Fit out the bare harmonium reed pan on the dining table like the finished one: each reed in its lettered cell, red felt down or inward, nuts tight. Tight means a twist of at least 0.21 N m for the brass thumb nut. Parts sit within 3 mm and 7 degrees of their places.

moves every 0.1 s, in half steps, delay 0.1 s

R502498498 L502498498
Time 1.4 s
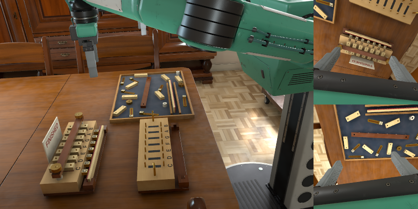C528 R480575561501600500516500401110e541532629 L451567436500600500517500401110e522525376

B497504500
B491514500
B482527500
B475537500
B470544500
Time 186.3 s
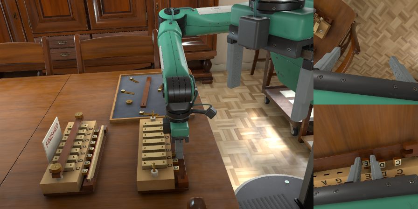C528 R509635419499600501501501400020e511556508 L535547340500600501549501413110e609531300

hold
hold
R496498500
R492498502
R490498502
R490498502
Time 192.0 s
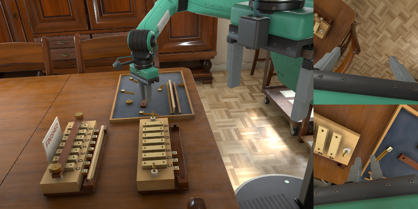C528 R483616475500600500446500584020e521540558 L535547340500600501549501413110e609531299

R491498530500538500500
R491498530500538500500
R489498532500538500500
R489500530500536500500e508492512
R491502530500536500500e506496510
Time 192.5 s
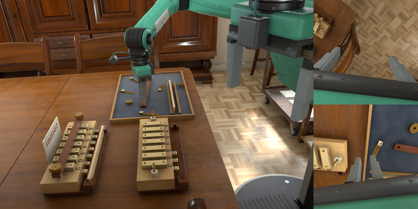C528 R480616482500600500475500597020e523540562 L535547340500600501549501413110e609531299

R491504530500538500500
R491512530500538500500
R489520528500536500500
R491538526500532500500
R493552522500526500500
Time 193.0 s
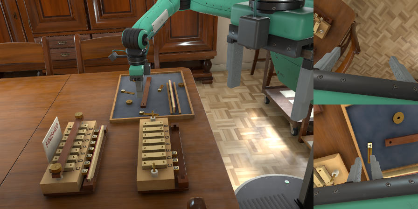C528 R477620490501600500514500599020e525541566 L535547340500600501549501413110e609531299

R496546514500516502500
R500532506500508502500
R502520502
R502510502
R502504502
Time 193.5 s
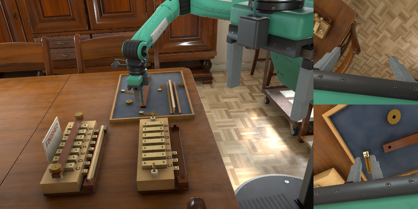C528 R476629492500600500524500597020e525545567 L535547340500600501549501413110e609531299

hold
hold
hold
R502510500
R502522500
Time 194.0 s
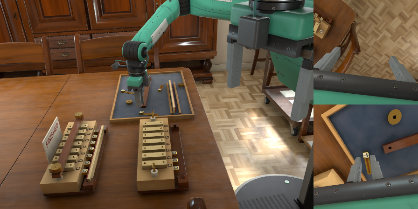C528 R476631492500600500524500597020e524546566 L535547340500600501549501413110e609531299

R502530500
R500532502e494512492
R500528502e492510488
R502522500
R502514500
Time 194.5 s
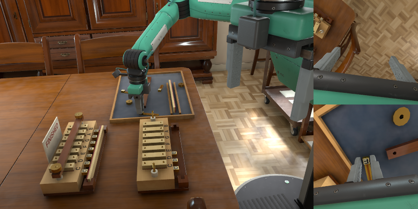C528 R476639492500600501524499597020e523549565 L535548340500600501549501413110e609531299

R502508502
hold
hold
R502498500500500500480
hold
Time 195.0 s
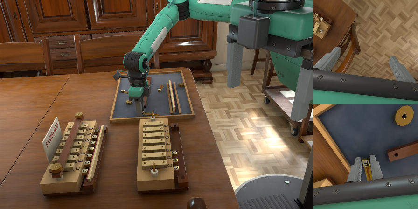C528 R476640492500600501524499597013e523550565 L535547340500600501549501413110e609531299

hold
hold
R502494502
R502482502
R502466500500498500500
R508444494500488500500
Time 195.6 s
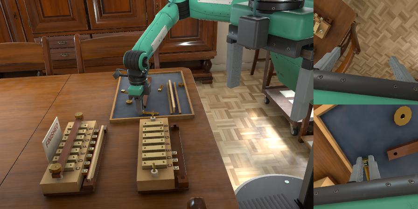C528 R476637492500600501523499597013e524548565 L535547340500600501549501413110e609531299

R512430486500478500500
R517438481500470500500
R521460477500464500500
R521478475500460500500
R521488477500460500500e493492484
